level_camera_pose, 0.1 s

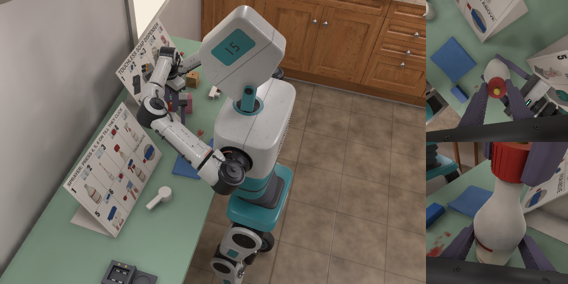R -134 1401 1231, 4 57 -82, -100 0 -5, 74. L -135 1258 1250, 0 100 0, -72 0 70, 36. Base. Camera 1457, 2 76 64, 100 -3 0
R466850558504557418400500495074 L466815562500600500428500570036 B500500500

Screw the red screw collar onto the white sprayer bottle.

R466850558504557418400500495064 L466815562500600500435500576000
